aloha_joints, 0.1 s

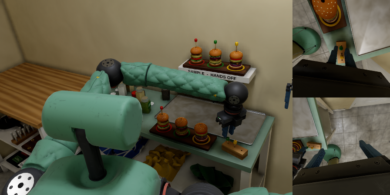R joints 144 87 -118 115 -77 112 -136, 547 -595 237, 0 0 -100, -26 -97 0, 110. L joints 107 -6 -96 95 -81 88 -43, 574 -333 91, 14 10 -99, 60 -80 0, 23. Torso joints 533. Camera -365 -278 817, 83 24 -49, 21 -97 -12
[1.862, -0.109, -1.678, 1.665, -1.422, 1.528, -0.746, 0.21, 2.511, 1.524, -2.068, 2.002, -1.347, 1.947, -2.374, 1.00, 0.533]

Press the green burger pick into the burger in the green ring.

[1.858, -0.108, -1.682, 1.666, -1.427, 1.524, -0.745, 0.21, 2.510, 1.524, -2.068, 2.001, -1.347, 1.947, -2.375, 1.00, 0.533]
